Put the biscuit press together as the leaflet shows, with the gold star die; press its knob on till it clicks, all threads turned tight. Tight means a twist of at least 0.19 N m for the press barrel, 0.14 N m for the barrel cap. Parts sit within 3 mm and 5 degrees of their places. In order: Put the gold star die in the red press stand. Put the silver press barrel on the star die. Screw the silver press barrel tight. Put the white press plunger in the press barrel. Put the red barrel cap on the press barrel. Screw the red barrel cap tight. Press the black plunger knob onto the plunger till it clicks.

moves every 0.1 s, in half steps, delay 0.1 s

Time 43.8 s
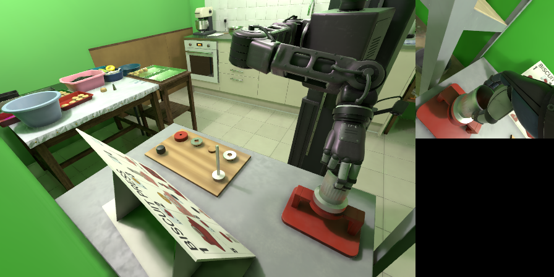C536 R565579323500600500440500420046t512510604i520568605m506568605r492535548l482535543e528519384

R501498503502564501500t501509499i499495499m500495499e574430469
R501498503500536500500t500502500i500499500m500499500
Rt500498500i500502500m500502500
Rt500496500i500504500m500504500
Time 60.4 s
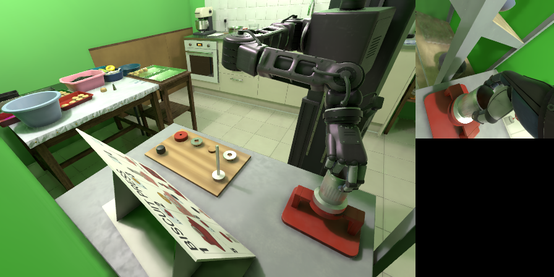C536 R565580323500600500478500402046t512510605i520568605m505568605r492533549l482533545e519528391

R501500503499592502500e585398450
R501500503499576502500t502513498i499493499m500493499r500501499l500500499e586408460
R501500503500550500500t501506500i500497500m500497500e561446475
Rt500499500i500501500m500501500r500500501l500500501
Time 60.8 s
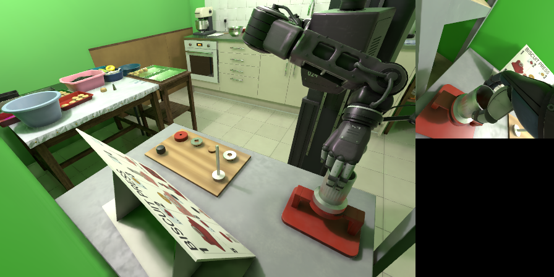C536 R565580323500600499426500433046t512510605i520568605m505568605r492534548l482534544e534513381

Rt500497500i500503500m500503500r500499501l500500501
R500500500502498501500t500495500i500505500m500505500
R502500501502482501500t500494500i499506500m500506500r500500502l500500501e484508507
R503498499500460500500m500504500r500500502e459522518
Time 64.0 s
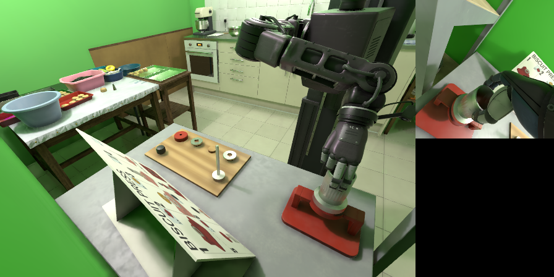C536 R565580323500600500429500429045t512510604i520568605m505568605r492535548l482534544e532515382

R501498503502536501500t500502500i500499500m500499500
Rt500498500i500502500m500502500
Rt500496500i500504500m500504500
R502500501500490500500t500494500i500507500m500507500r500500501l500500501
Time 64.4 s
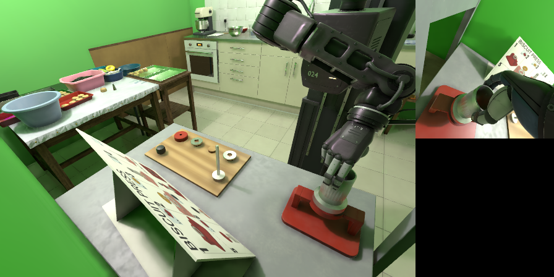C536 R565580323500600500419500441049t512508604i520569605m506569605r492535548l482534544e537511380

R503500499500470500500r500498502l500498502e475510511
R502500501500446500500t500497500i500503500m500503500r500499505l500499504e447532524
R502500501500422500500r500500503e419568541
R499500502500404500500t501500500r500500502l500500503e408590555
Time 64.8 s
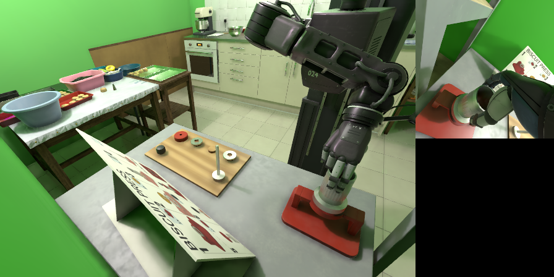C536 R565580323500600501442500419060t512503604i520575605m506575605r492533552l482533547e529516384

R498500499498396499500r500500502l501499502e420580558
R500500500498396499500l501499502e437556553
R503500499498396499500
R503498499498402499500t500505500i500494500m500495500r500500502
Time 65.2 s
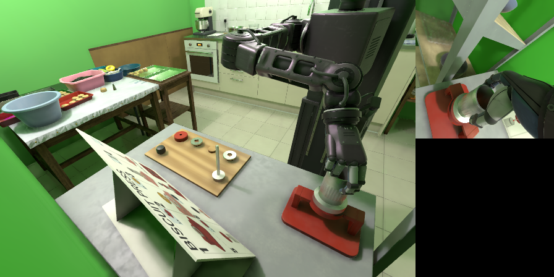C536 R565580323499600501508501400060t513503604i520575605m506575605r492533554l483532549e516528394

R503498499498416499500
R503498499498438499500t500505500i500494500m500495500
R503498499501466498500t500505500i500495500m500495500
Rt500505500i500495500m500495500
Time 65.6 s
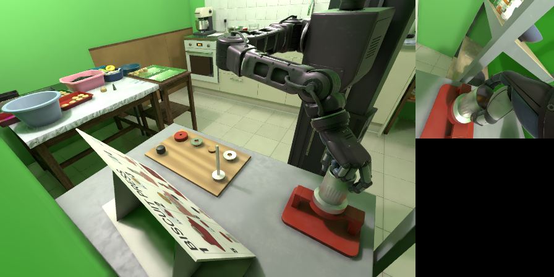C536 R565580323500600500550500413049t513508604i520569605m505570605r492533555l483532550e514529397

R503500499500498500500t500501500i499499500m500499500
R502500501t500507500i499497500m500498499r499501499l500501500
Rt500513499i499494500m500495499r500500498l500500498
Rt500517498i499493499m500493498r500500497
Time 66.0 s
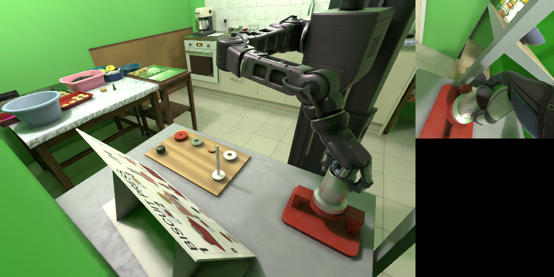C536 R565580323500600500550500414047t513509605i520569605m505569605r492534554l482533549e514529397

Rt500515498i500492499l501500498
Rt500516498i500491499m500492499r500500498l501500498
R503500499500502500500r500500498
R503498499500518500500r500500498l500500498
R502500501500540500500r500500498l500500498
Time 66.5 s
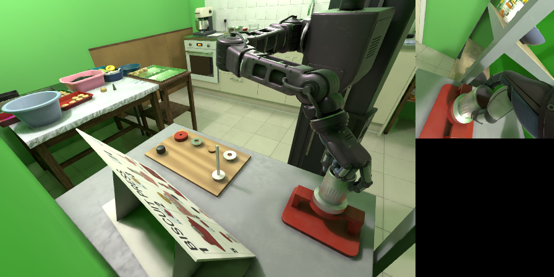C536 R565580323500600500549500413046t513510605i521568605m506568605r492533551l483533546e514529396

R502500501502566501500
R502500501502588501500r500501498l500501498
R502500501500600500500
R502500501497606501500
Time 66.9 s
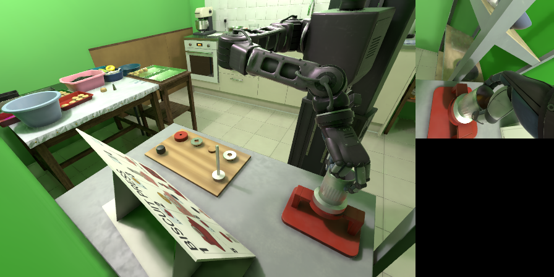C536 R565580323500600501505501400046t512510605i521568605m506569605r492534549l482533544e517528393

R502500501500606500500e554478450
R502500501500604500500t502516498i498492499r499501499l500501499e578424441
R502500501502592501500e588396447
R501500503499576502500t502513499i499493500m499493499e586408460
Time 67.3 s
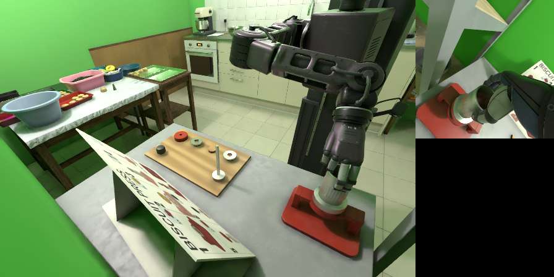C536 R565580323500600500440500420046t512510605i521568605m506569605r492535548l482534543e530517383

R499500502500548500500t501506500i500497500m500497500
R499500502500522500500t500499500i501501500m500501500r501499501l500499501e527480490
Rt499497500i500503500m500503500
R502500501500498500500t499496500i500505500m500505500
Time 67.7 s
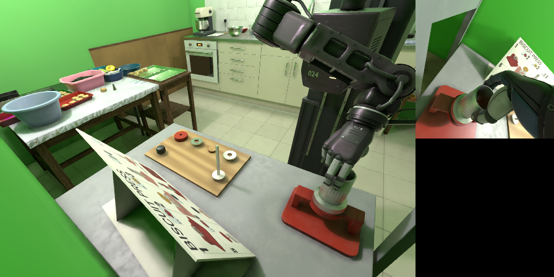C536 R565580323500600500419500441048t512508605i521569605m506569606r492534548l482534543e538510380

R502500501500482500500t500495500i499506500m500506500r500500502l501499502e482508508
R502500501500460500500m500504500l501498502e459522518
R502500501500432500500t501498500r499500504l500499504e431556532
R502500501500410500500e413586547
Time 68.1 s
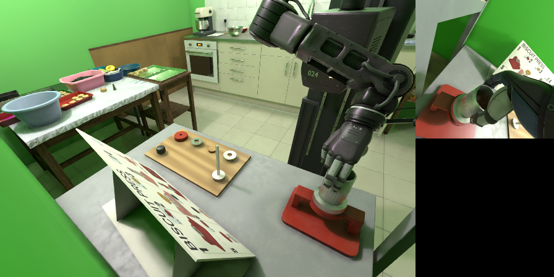C536 R565580323500600500427500432058t512504605i520575605m506575606r492534550l483533545e534512382

R500498500500400500500l500500502e414588557
R500500500500396500500r500500502l500500501e428572556
R501500498498396499500l500500501
R503498499498396499500t500503500i500496500m500496500r500500502l500501502
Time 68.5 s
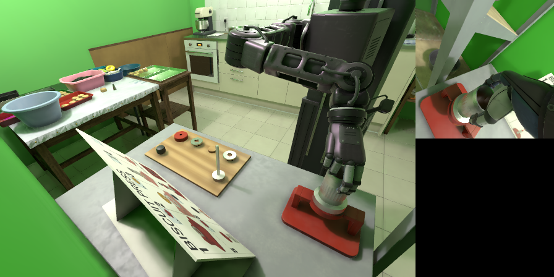C536 R565580323499600501481501402059t513503605i520575605m506575606r492534553l482532548e519527391

R503498499498408499500t500504500i500495500m500495500r500500502
R503498499499424497500t500504500i500495500m500495500
R501498498499452497500t500504500i500495500m500495500
Rt500504500i500495500m500495500
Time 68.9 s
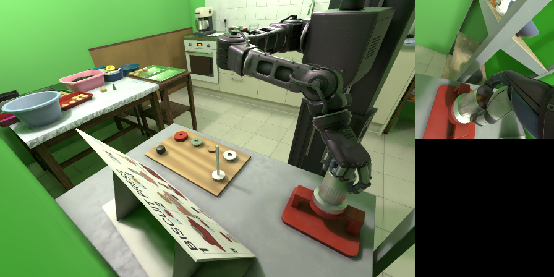C536 R565580323500600500546500411051t513507605i520571605m506571606r492534555l482533550e514529396

R502500501500494500500t500504500i500498500m500494500
R503500502t500501500m500499500
Rt500507500i499496500m500497499r500500499l500500499
Rt500513499i499493500m500494498r500500497l501500498
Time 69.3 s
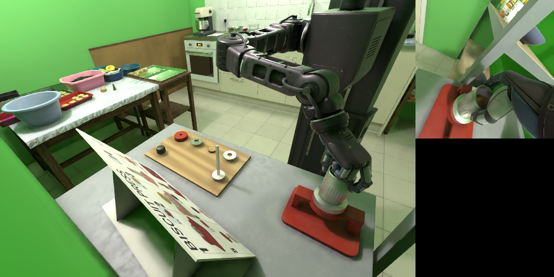C536 R565580323500600500551500414048t513508605i520569605m505569606r492534555l482533550e514529397

Rt501515498i499492499m500492498
Rt501515498i499491499m500491498l501500498
Rt501515498r500500498l501500498
R502498501500510500500r500500498
R502498501500528500500r500500498l500500498
R502500501500552500500
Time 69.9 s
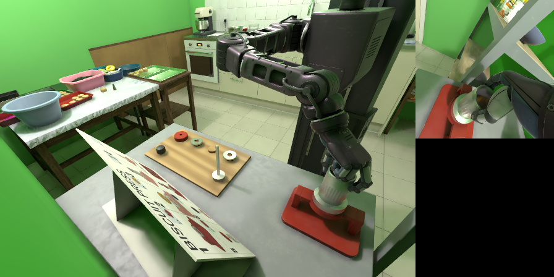C536 R565580323500600500549500413046t513510605i520568605m505568605r492534552l483533547e514529397

R502500501502578501500r500500498l500500498
R502500501502596501500
R502500501499604502500
R501500503499606502500r500501498l500501499e548500454
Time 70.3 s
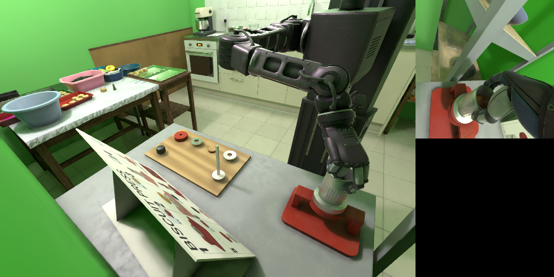C536 R565580323500600501496501400046t512510605i520568605m505568605r492533550l482533545e518528392

R503500502500604500500e563452447
R502500501502600501500e584408442
R501498503501586503500e591398451
R501498503501564503500t501509499i499495499m500495499e575428467
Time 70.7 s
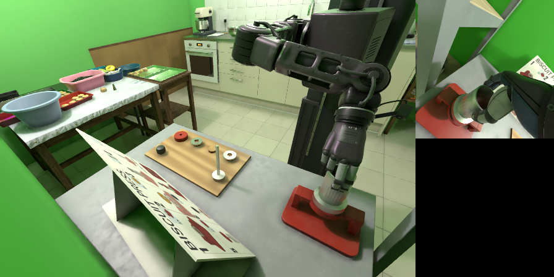C536 R565580323501600500440501420046t512510605i520568605m505568605r492534548l482534544e528520384

R501498503499536502500t500502500i500499500m500499500
Rt500498500i500502500m500502500
Rt500496500i500504500m500504500
R502500501500490500500t500494500i500506500m500506500r500500501l500500501
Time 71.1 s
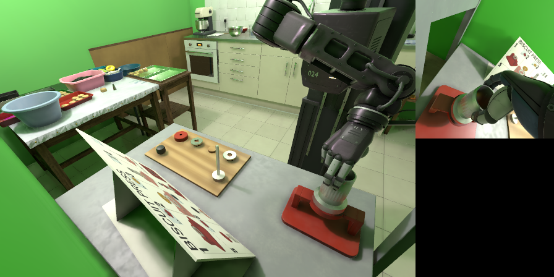C536 R565580323500600500419499441048t512509605i521569605m506569605r492534548l482534544e537511380

R502500501500470500500e474508513
R502500501501446498500t500497500i500503500r500499505l500499504e446530526
R500498500501422498500r500499504e418566542
R500500500500406500500e412588553
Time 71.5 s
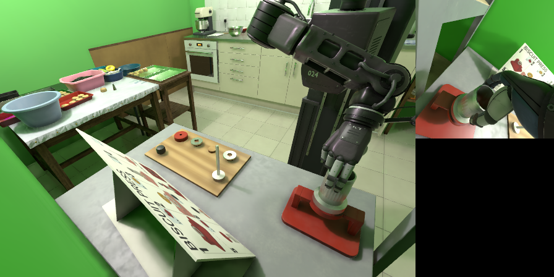C536 R565580323500600500431500427059t512503605i521575605m506575605r492534550l482534545e532513382

R500500500500398500500r500500502l500500502e424580555
R500500500500394500500e437558553
R503500499498396499500r500500502
R503500499498404499500t500505500i500495500m500495500r500500502l500500502
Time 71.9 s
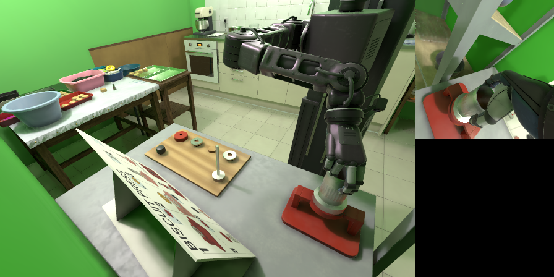C536 R565580323500600501491501400060t512503605i520575605m506575605r492533553l482533549e518527392

R503500499498416499500
R503498499498438499500i500495500m500495500
R503498499499464497500t500504500i500495500m500495500
Rt500504500i500495500m500495500
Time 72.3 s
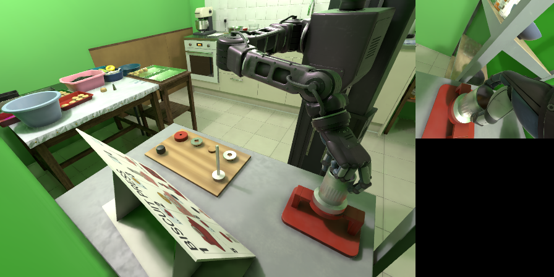C536 R565580323500600500548500412050t512507605i520570605m505570605r492533555l482533550e514529397

R502500501500498500500t500504500i499500500m500498500
Ri499498500m500498499l501500499
Rt501510500i499495500m500496499r500501498l501500498
Rt501515498i500492499m500492498r500500497
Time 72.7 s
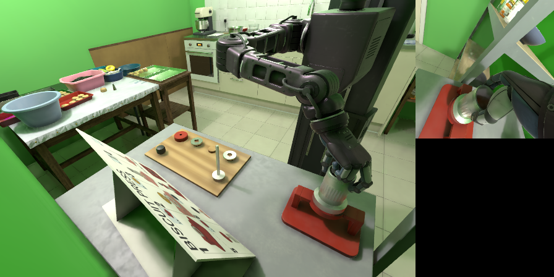C536 R565580323500600500551500414048t512509605i520569605m505569605r492533555l482533550e514530397

Rl500500498
Rt501515498i499491499m500491498r500500498l500500498
R503500499500502500500t501516498i499490499m500490498r500500498l500500498
R503498499500518500500t501522496i499487498m499488497r500500498l500500498
R502500501500540500500t501523496r500500498
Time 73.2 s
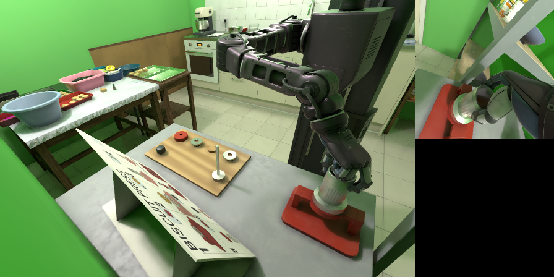C536 R565580323500600500547500412045t512510604i520568605m506568605r492533551l482533547e514529397

R502500501502568501500r500500498l500501498
R502500501502588501500t502523496r500500498
R502500501500600500500
R501500503499604502500t503523496i498488499r499501498l500501498
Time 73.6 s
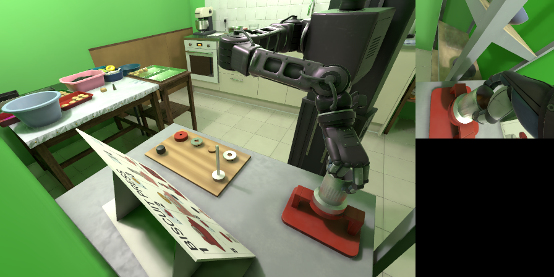C536 R565580323500600501496501400045t511510604i521567605m505567605r492533549l482534545e517528393

R501500503500606500500
R503500502500606500500e578420441
R501500503499594502500e589384446
R498500503501578503500t508522496m500487497r500501499e590394457
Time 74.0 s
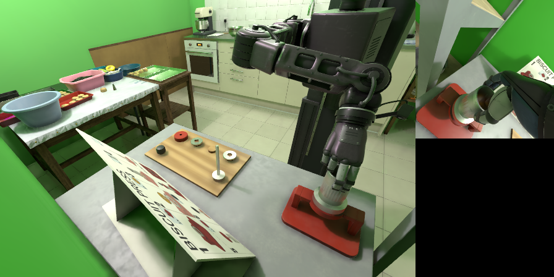C536 R565580323500600499435500424044t507511604i521567605m505568605r491534548l482535543e530517383

R498498503502550501500t511523496e558450476
R498498503500524500500
Rt515523496r500501500
hold
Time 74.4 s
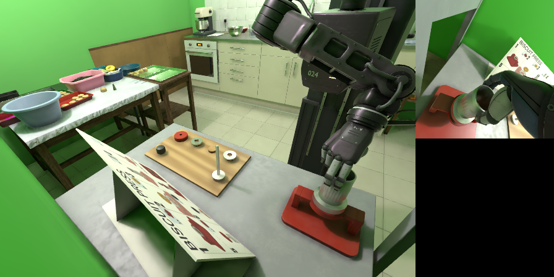C536 R565580323500600499420499440044t506511604i522567606m506567605r492535547l482535543e537511380

Rt516523496i496488498m498488498r500501500
Rt510514499i497492499m499493499
Rt501503500i500499500m500499500r500499500
Rt497499500i500502500m501502500r500499500
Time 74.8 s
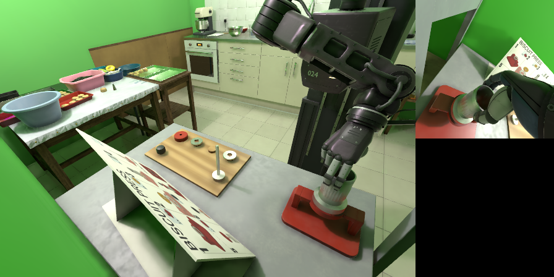C536 R565580323500600500420500440045t508510604i522568606m505568605r492536547l482535543e537511380

Rt497497500i500504500m501504500
Rt499493500i500508500m500508500r500500501l500499501
Rt503492500i499508500m500508500r500498502l500500502
Rt505495500i498505500m499505500r500499505l500499503
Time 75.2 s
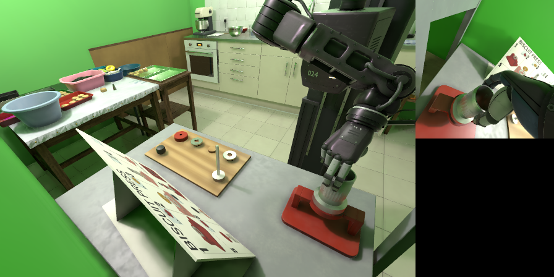C536 R565580323500600500420500441056t506505604i522574606m506574605r492535548l482535543e537511380

Rt505499500r500499503l501498503
Rr500500503l501498503
Rt502501500i500499500r500501503l501499503
Rr500501503
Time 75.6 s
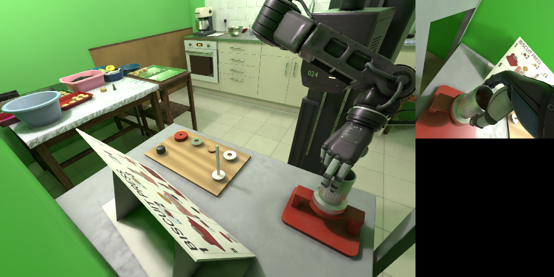C536 R565580323500600500420500441062t511502604i520577606m505577605r492534552l482533548e537511380

Rr500501503
Rr500500502l500500501
Rl500500501
R502486501502494501500
R502468501502486501500t501504500i500498500m500496500
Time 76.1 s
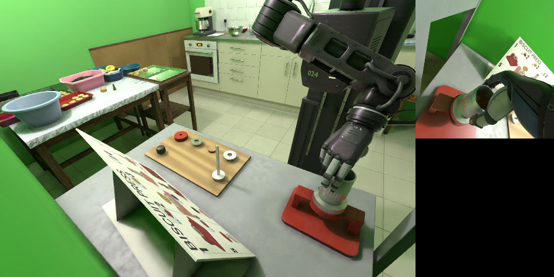C536 R565580323500600500420500440061t512503604i520576606m505577605r492534555l482533550e537510380

R489456507503476502500t500512500i500489500m500488500
R473456519506470506500t500512500m500488500e455480534
R451470529508466509500t500511500i500490500m500488500e440492544
R434488538512466511500t500501500i499500500m500499500e434500550
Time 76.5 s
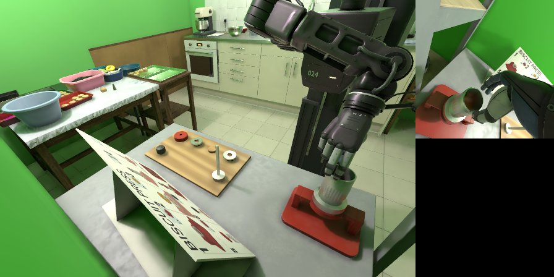C536 R562572325497600502431499428041t512513605i520566606m505566605r492534555l482533550e533506384

R427500543511466513500t501507499i499496499m500496499r500500499l500500499e437492556
R425500546510464515500t500503500i500494500m500496500r499500500l500500501e449470560
R427500546510464515500i500494500e457462563
R427498546510464515500i500499500m500500501r500500501l500500501
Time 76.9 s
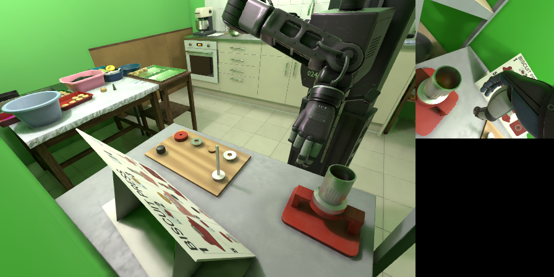C536 R545572335485599508453499412029t513518604i520560606m505560605r491534555l482533550e519502398

R427500546509466517500t501510498i499496499m500496499r500500499l500500499
R425500546506466517500t500501500i500498500m500498500r501500500l500500499e448502574
R427500546506466517500t501507498i500494499m500495498r500500499e453502577
R426502547504464516500t499497501i501501500m500501500r500500501l500500501e457500582
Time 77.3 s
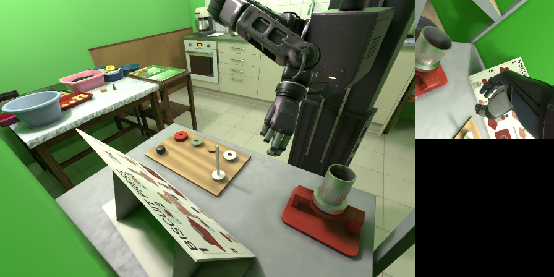C536 R529572344472596507475500403022t513523604i520557605m505557605r492534555l482533549e509501412

R427500546503464518500
R427500546502466517500
R427500546501466519500
R426502547501464519500t500499500
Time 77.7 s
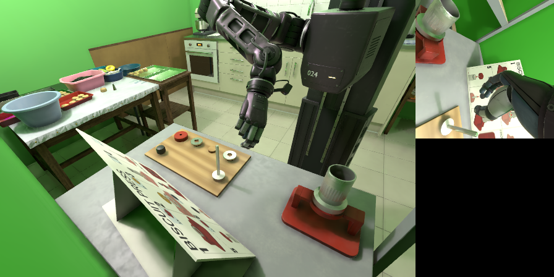C536 R514572352460592500498499400025t512521605i520559605m505558605r492534556l482533550e502501429

R429502547501466519500
R436504542500468516500e483520585
R456510528497474512500
R475520515498480511500
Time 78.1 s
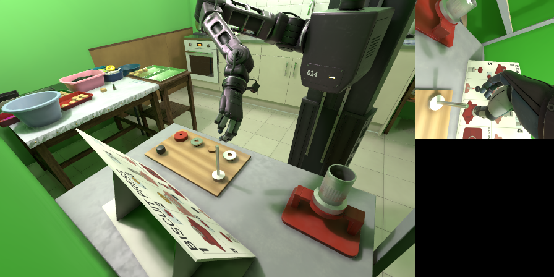C536 R501573360451587490520500402026t512520604i520559605m505559605r492534556l482533550e499505444

R493518505
R500508500501496503500
hold
hold
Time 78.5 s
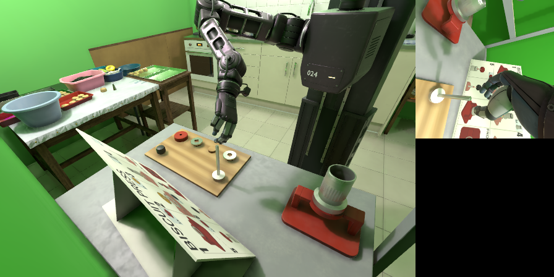C536 R500575361449585487525500403026t512520604i520559605m505559605r492534556l482533550e498507446

hold
R503514499
R501528498499500497500
R501542498
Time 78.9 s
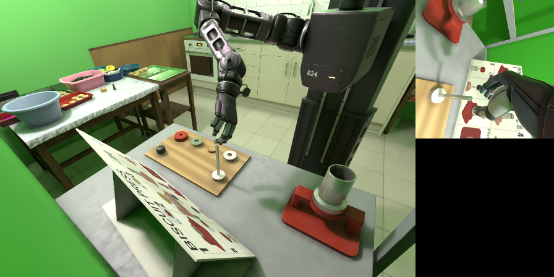C536 R500577361450585487525500403026t512520604i520559605m505559605r492534556l482533550e498507446

R501544498
R503540499
R503532499
R503518499
